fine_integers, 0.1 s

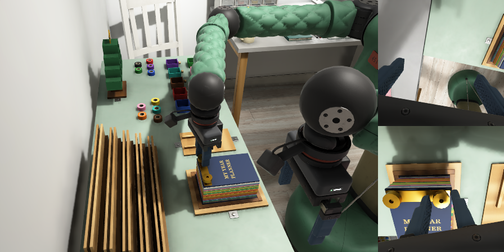R 819 165 90, 0 0 -100, 13 -99 0, 32. L 745 478 256, -1 0 -100, -8 -100 0, 110. Camera 1006 752 684, -19 -76 -62, -97 24 1
81870,16525,8976,-31345,-1971,-31,3152,74529,47793,25636,31375,-1249,-87,11000

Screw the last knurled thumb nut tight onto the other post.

81903,16523,9004,-30029,-9210,-4,3152,74531,47788,25636,31376,-1257,-86,11000
